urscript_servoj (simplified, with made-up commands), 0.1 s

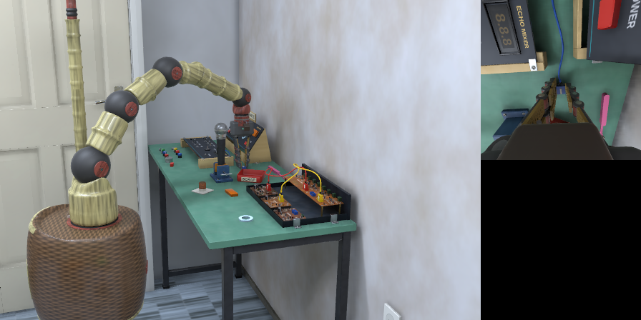R joints -41 37 16 62 -4 66 -58, 588 470 26, 2 -6 -100, 98 19 0, 19. Torso joints 16. Base. Camera 343 -1860 707, 10 96 -27, 99 -10 0
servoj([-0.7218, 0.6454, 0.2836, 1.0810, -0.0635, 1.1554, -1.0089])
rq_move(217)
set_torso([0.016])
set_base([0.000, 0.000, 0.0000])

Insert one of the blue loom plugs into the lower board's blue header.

servoj([-0.7199, 0.6447, 0.2844, 1.0830, -0.0647, 1.1563, -1.0105])
rq_move(194)
set_base([0.000, 0.000, 0.0003])
